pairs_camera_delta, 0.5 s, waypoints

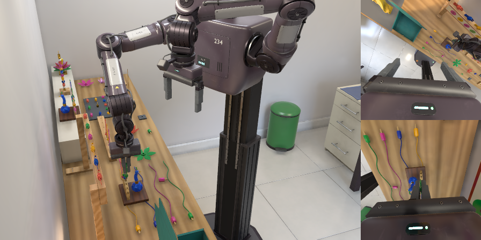R -207 188 1468, -1 85 53, -95 15 -26, 4. L 7 -56 1145, 0 87 50, -73 -34 59, 110. Base. Camera 1083, 0 -87 -50

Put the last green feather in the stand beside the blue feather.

R: position x=-2 y=+8 z=+10 rotation rx=-0.1 ry=+0.0 rz=+0.0 grip=-4 | L: position x=+0 y=+0 z=+0 rotation rx=+0.1 ry=+0.0 rz=-0.1 | base forward=+0 left=+0 turn_left=+0.0
